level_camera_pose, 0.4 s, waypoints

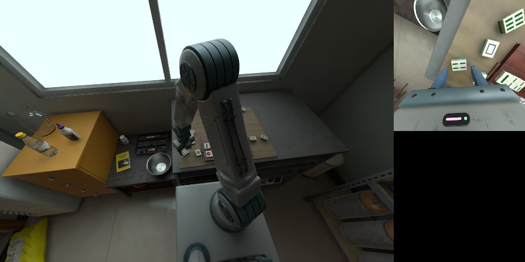R -67 677 379, 0 100 0, 77 0 64, 56. Base. Camera 735, 0 79 61, 100 0 0
R483669345500600500577500564056 B500500500

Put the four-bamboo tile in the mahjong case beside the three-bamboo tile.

R482674345500600500577500564056
